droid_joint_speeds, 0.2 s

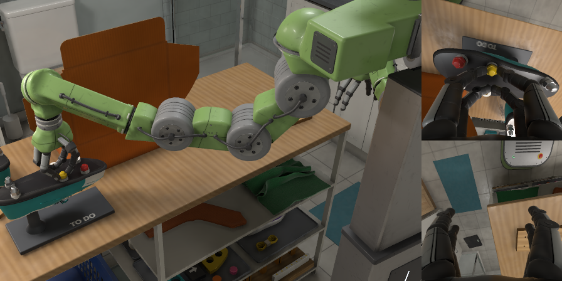R joints 24 -30 84 61 115 154 1, 416 -342 113, 0 0 -100, 0 100 0, 126, tips 18 -74 147, 18 74 147, -18 74 147, -18 -74 147. L joints 57 37 44 31 130 139 0, 412 681 185, 6 2 -100, -32 95 0, 13, tips 19 14 146, 18 -15 146, -18 -7 143, -18 5 143. Torso joints 748. Base. Camera -613 790 982, 71 -38 -59, -47 -88 1

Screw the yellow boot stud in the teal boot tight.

[0.00, 0.00, 0.00, 0.00, 0.00, 0.00, 0.00, 0.00, 0.000, 0.000, 0.000, 0.000, 0.000, 0.000, 0.000, 0.000, 0.000, 0.000, 0.000, 0.000, 0.00, -0.04, 0.35, -0.47, 0.13, -0.07, -2.10, 1.00, 0.000, 0.000, 0.000, 0.000, 0.000, 0.000, 0.000, 0.000, 0.000, 0.000, 0.000, 0.000, 0.000, 0.000, 0.000, 0.00]
